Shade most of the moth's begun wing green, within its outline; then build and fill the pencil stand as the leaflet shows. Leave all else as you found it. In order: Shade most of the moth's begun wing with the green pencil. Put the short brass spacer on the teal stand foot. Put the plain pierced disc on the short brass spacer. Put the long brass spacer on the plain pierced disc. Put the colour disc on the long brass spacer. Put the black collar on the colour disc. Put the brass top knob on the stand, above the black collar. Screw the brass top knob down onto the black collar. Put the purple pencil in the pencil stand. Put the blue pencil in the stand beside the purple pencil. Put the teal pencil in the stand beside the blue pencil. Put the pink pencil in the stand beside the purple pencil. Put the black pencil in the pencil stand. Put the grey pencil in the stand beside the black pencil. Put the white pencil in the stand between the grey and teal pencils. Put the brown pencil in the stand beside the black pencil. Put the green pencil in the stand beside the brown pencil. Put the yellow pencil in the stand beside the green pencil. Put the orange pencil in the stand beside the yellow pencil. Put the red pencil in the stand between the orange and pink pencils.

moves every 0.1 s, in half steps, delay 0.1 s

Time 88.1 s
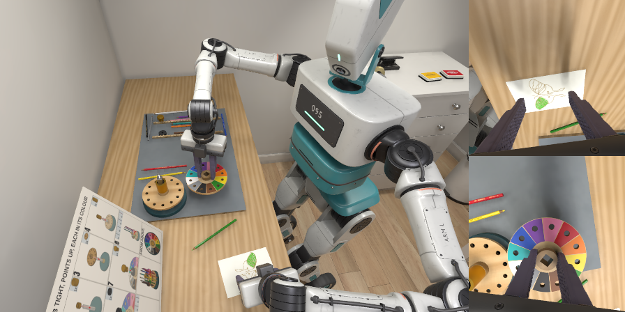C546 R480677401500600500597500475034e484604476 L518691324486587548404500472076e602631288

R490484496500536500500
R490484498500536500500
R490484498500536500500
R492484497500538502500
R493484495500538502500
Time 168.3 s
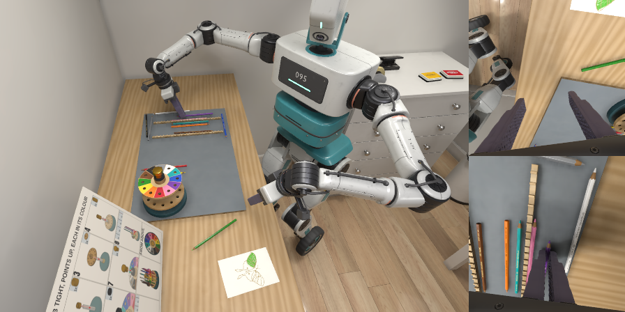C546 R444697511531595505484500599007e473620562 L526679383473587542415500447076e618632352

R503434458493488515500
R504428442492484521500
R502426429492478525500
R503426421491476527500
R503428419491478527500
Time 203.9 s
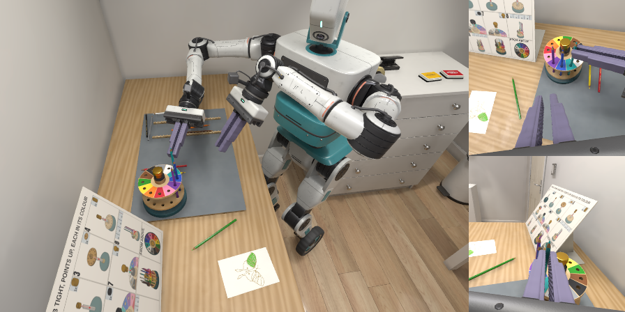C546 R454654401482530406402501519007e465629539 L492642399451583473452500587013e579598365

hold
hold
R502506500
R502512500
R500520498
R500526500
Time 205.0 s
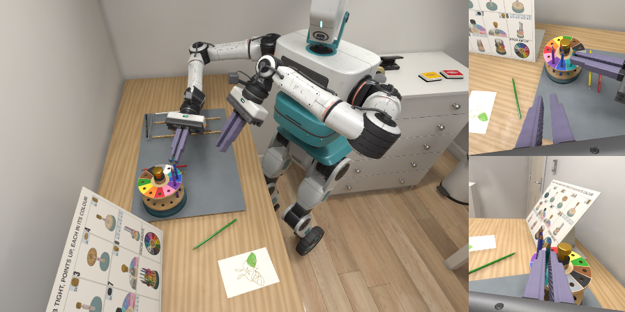C546 R455660401482530406402501519007e466634539 L492642399451583473452500587013e579598365

hold
hold
hold
hold
hold
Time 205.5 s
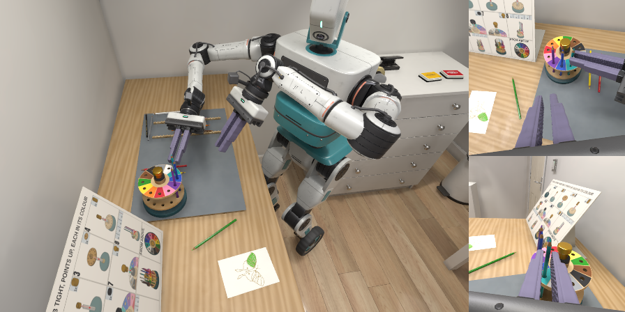C546 R455660401482530406402501519014e466634539 L492642399451583473452500587013e579598365

hold
R501498506
R502494512
R504484523
R507470530
R507452534
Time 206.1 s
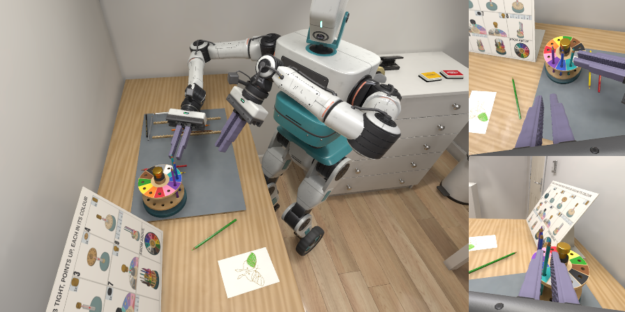C546 R455658405482530406402501519014e466633542 L492642399451583473452500587013e579598365

R505434531e503446531
R504428523
R502432512
R501450504
R500470502
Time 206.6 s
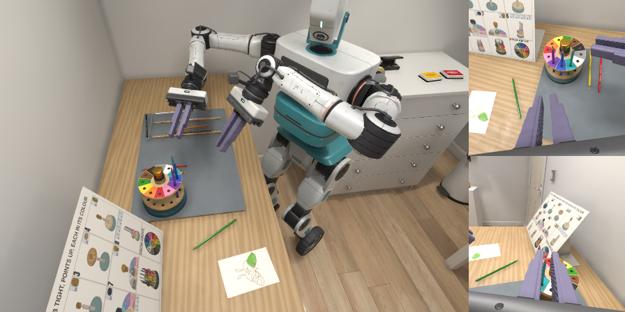C546 R456640411482530406402501519014e467621549 L492642399451583473452500587013e579598365

R500486500
hold
hold
hold
B499500504
B498500514
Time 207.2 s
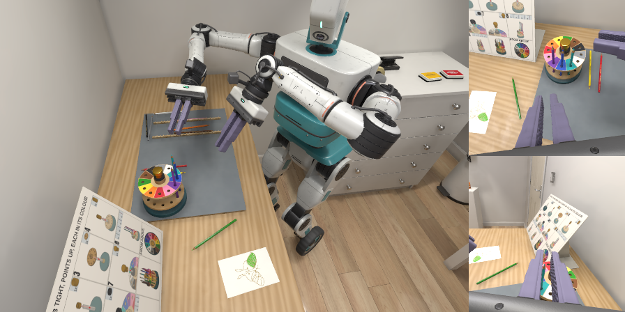C546 R457638411482530406402501519014e467619549 L492642399451583473451500587013e579598365

B496500528
R502500498 L502500498 B495500542
B493500554
R502500498 L502500498 B491499562
R502500498 L502500498 B490499568
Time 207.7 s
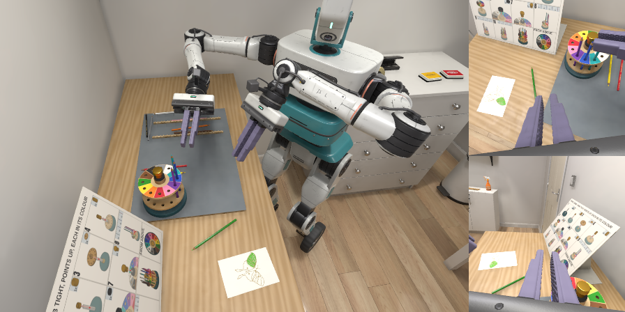C546 R471638394496530405400501504014e462619535 L508642387455583466439500579013e595598366

B490499572
B491500572
B491500567
B492499560
B493499551
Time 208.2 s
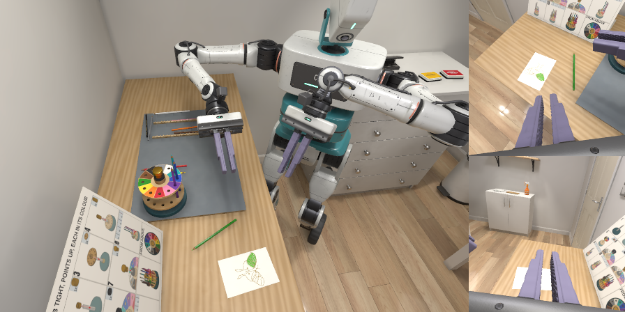C546 R503638370521530407402501478014e457619504 L540642373465583456421499561013e630598376

B495500539
R498500500 L498500500 B497500525
R498500502 B499500512
R493500503 L496500501 B502500509
B507500520
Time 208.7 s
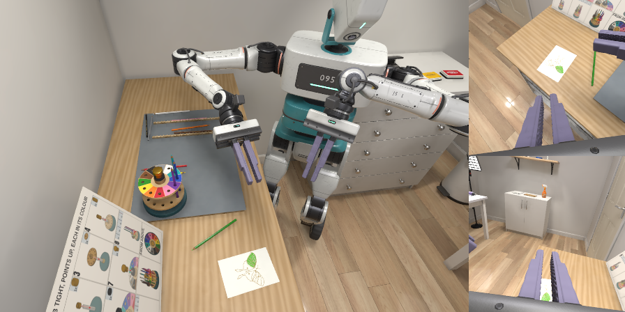C546 R517638363531530410405501468014e457619488 L554642370470583452414499552013e645598384

R503500496 B513500536
L503502496 B519501551
R503502496 L503502496 B522502561
L502500498 B524502567
R502500500 B524501569
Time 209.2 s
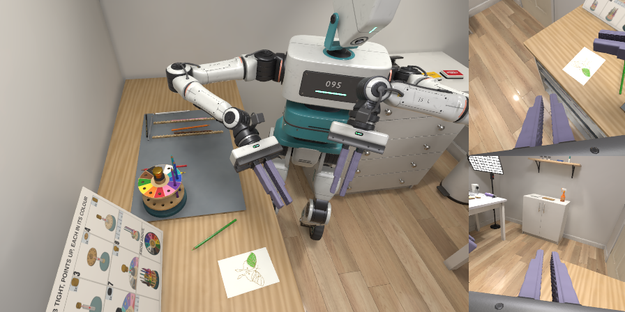C546 R534638345544530415411501454014e457619461 L570642358478583448408500538013e659598385

L502500500 B524501568
R500500500 B522501562
B519501552
B514501539
L498498502 B508501525
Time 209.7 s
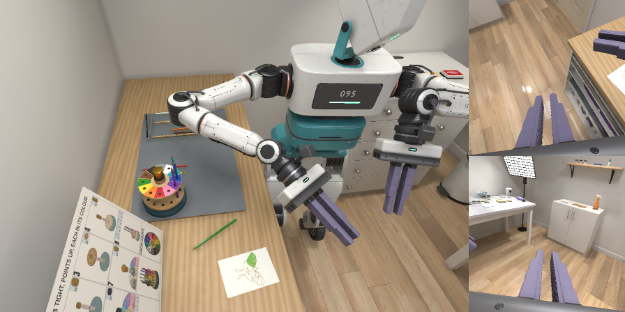C546 R571638322564530430426501433014e465619416 L602642343492583444401499514013e680598392

R495498503 L496498501
B500500495
B500500483
B500500474
R498502498 L498502500 B500500466
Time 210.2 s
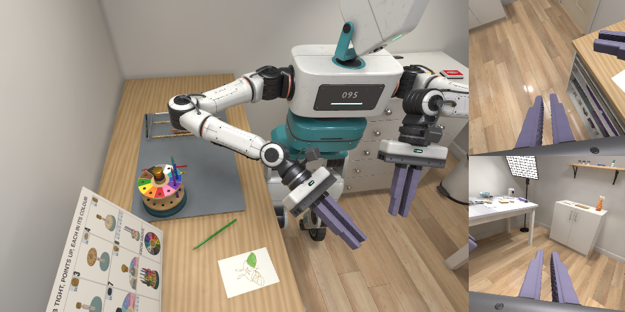C546 R570638321564530429426501433014e467619412 L601642342492583444401499514013e681598392

B500500457
R496500501 B500500449
L498500500 B500500441
B501500435
B501500430
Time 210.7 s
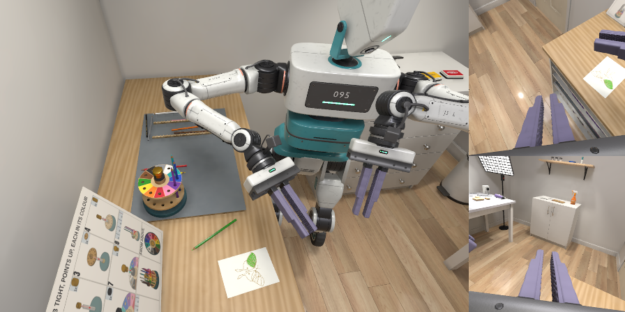C546 R542638328549530418414501448014e458619435 L577642343481583447405500532013e666598377

R500500500500502500500 B500500426
B500500423
B500500421
L498500500 B500500420
B500500421
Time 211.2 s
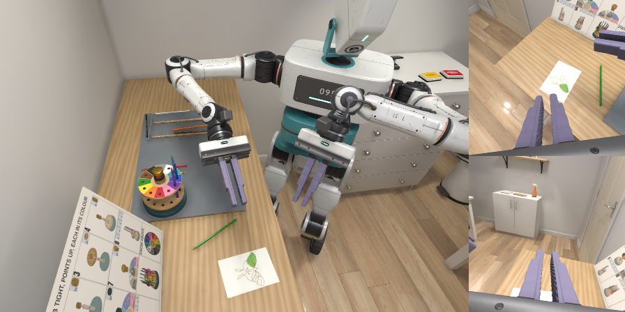C546 R506638345526530408404501473014e453619473 L544642350468583454417500556013e636598359

B500500424
R500500500 B500500427
L502500500 B500500432
B500500438
B500500444
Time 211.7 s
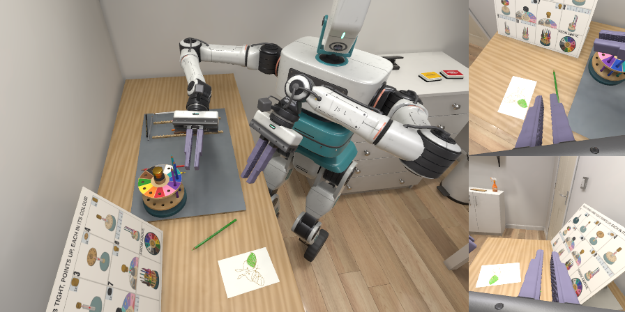C546 R472638377497530405400501504014e460619512 L509642371456583465438500578013e603598351

B500500452
R500500498 B500500461
L502500498 B500500470
B500500479
R502500498 L500500498 B500500489
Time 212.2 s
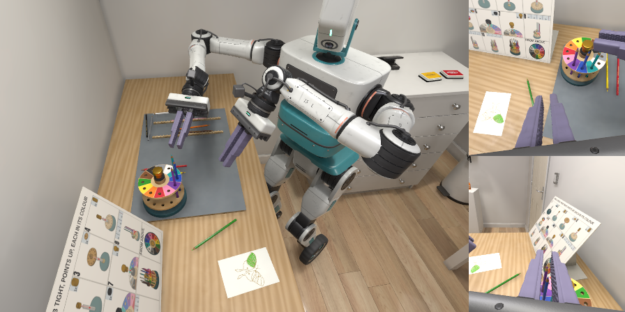C546 R460638395483530406402501519014e469619534 L496642384451583472450500587013e582598351

R503500496 L500500498
R501500496500498500500
hold
hold
R500500502
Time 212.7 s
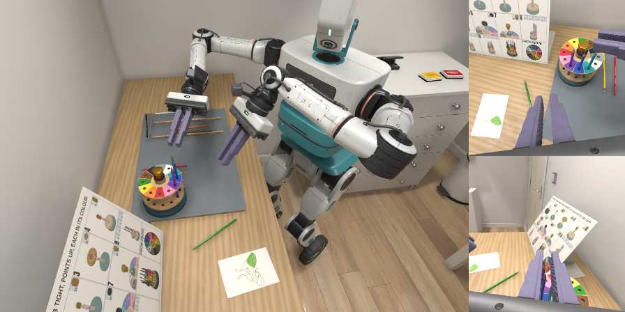C546 R459638397482530406402501520014e470619536 L494642385450583473452500588013e581598351

hold
hold
R499504506502502498500
R495510515507506497500
R491516529513510496500
R487524542519512493500
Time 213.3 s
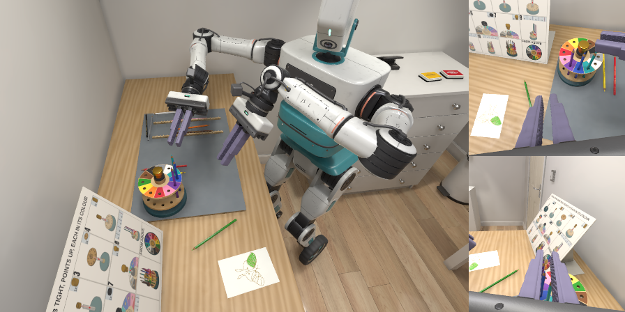C546 R458638398481531407402501521014e471619537 L494642385450583473452500588013e580598351

R485532554526516492500
R482536562528520490500
R481538564528522488500
R483538566530522489500
R483538566530520489500
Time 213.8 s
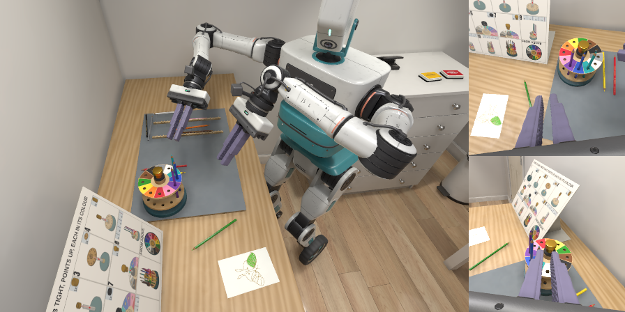C546 R454647414469554421407503538014e473616542 L494642385450583473452500588013e580598351

R483536566529520486500
R483536568527522484500
R485534566527522482500
R487536567525520482500
R487536567525520482500e502488500
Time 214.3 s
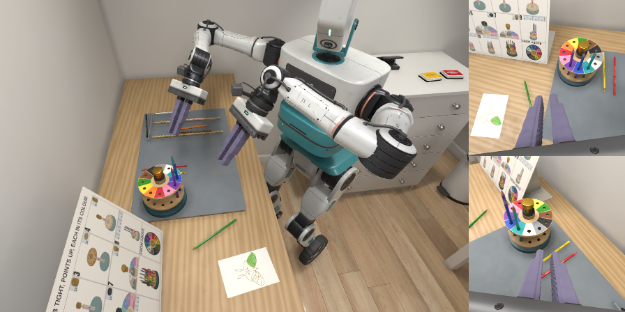C546 R450656431465574443416502554014e474614544 L494642385450583473452500588013e580598351

R487534569525522482500
R487532567526522480500
R487534567524520480500
R489534567522520479500
R491534567520522477500
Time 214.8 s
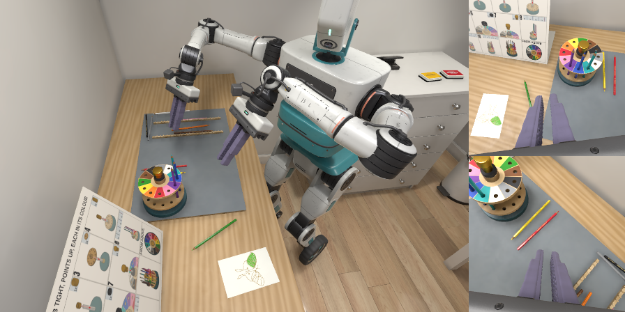C546 R446666451473592471430502571014e475612545 L494642385450583473452500588013e580598351

R491532567520522475500
R491532565520520475500
R491532565518520475500
R493530566518520475500
R493528566518522475500
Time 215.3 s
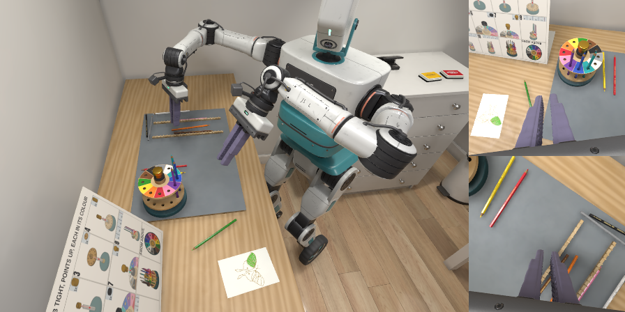C546 R444675470492599492446502584014e475614546 L494642385450583473452500588013e580598351

R491528563516522474500
R494530562512520474487
R494530562511520471500
R494528562511520471500
R494526560511520471500e496506489
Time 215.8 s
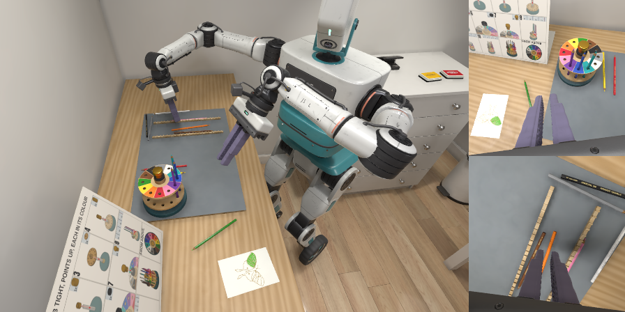C546 R442683487518598504464502593014e474616545 L494642385450583473452500588013e580598351

R494526560511520473500e492504485
R493522554508518475500
R496520546508516479500
R497514530506512487500
R497508518505506493500
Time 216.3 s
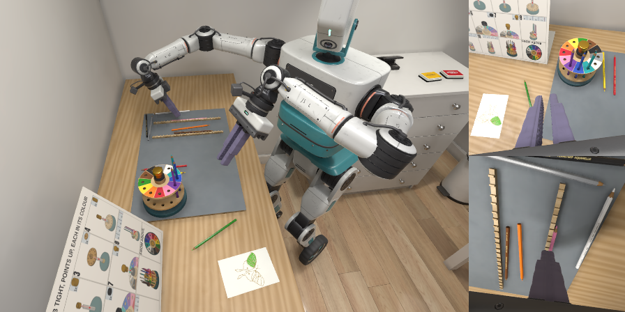C546 R440690502543590506482501598000e472619541 L494642385450583473452500588013e581598351

R498504510503502496500
hold
R500500500
hold
hold
R502506500
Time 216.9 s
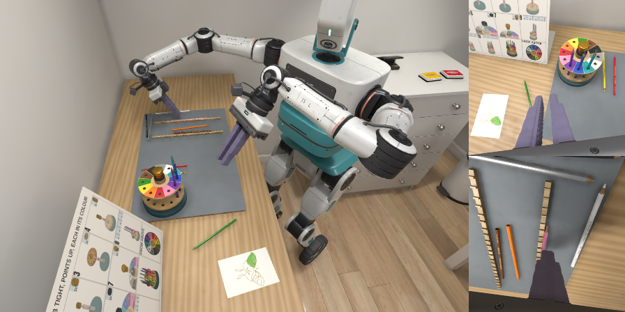C546 R440691505546588507485500599000e472619539 L494642385450583473452500588013e580598351

R502512498
R504520499
R504522499
R502518500
R500510502
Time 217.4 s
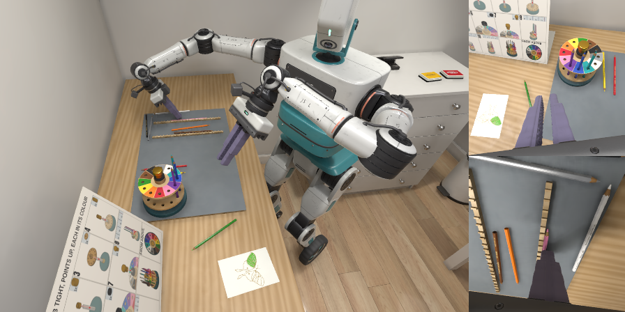C546 R441695505546588507485500599000e472621540 L494642385450583473452500588013e580598351

R499506508
R498506514
R497502516
R499496508
R500494498
